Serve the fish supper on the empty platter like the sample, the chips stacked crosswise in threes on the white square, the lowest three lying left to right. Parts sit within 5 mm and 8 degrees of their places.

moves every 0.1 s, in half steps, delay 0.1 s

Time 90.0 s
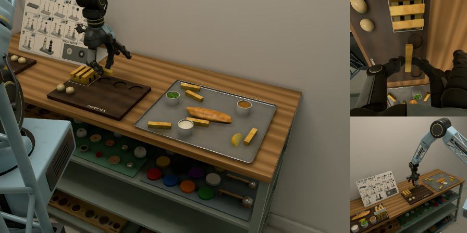C537 R429662544503600504554495584014t500480676i530614666m500517678r470614666e412506466

R385504533500484500500
R405508527501488502500
R440518518
R469526508501496502500
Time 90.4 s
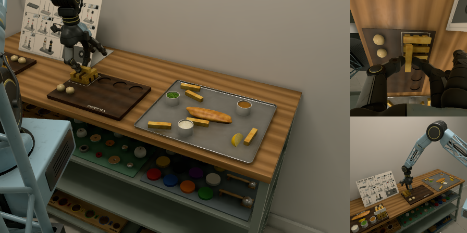C537 R408663550502600505544495589014t500480676i530614666m500517678r470614666e400509468

R491520504
R498508501500500500500
hold
hold
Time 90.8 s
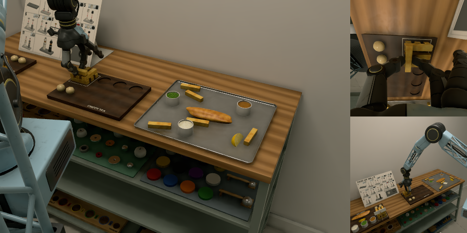C537 R405667550502600505544495590014t500480676i530614666m500517678r470614666e398512470

hold
R503502501t500501500m500498500
R500504500t500499500m500499500
R500504500m500501500
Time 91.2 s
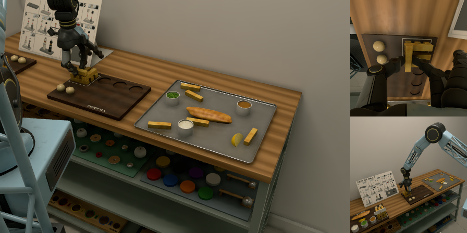C537 R405667550502600505544495590014t500480676i530614666m500518678r470614666e398512470

Rt500499500
Rt500499500m500501500
R502496499t500499500m500501500
R504482499t500495500i500501500m500505500r500501499
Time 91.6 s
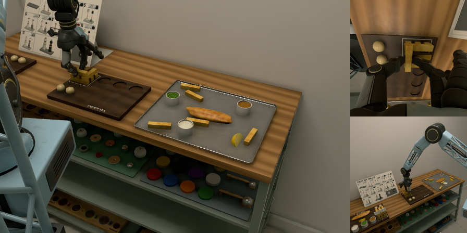C537 R405667550502600505544495590017t500478676i530614666m500519678r470614666e398512471

R516464499500496500500t500492500i500506496m500508500r500506496
R547456498500486500500t500489500i500508494m500511500r500508494
R582458494500476500500t500488500i500507494m500512500r500508493
R612470491500464500500t500488500i500505495m500512500r500505495
